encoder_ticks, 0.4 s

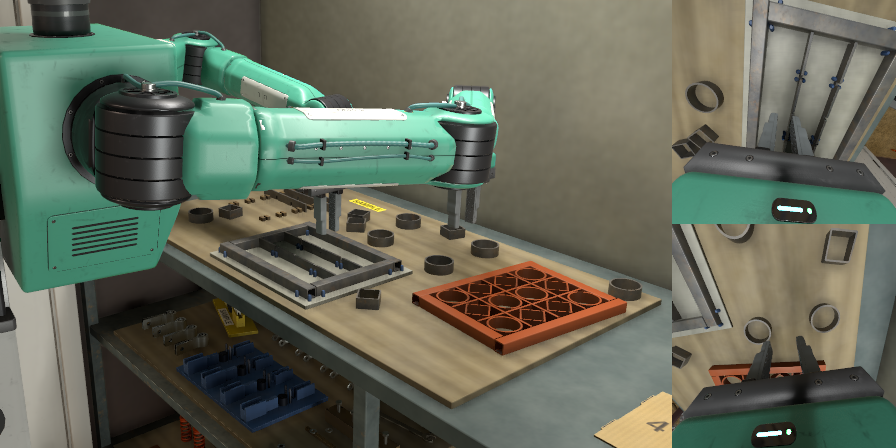R joints 85 9 -88 58 -95 88 -49, 730 -32 961, -1 0 -100, 99 13 -1, 36. L joints 90 34 -101 110 -94 80 -7, 528 114 939, 1 1 -100, -99 -13 -1, 20. Torso joints 660. Base. Camera -190 -1064 1422, 50 80 -33, 85 -53 1
3015,2156,1046,2708,971,3054,1490,36,3071,2440,904,3295,973,2961,1968,20,660,0,0,2048

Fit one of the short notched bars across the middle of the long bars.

3010,2155,1044,2706,969,3049,1490,36,3083,2539,906,3248,995,2962,1820,20,665,0,0,2048
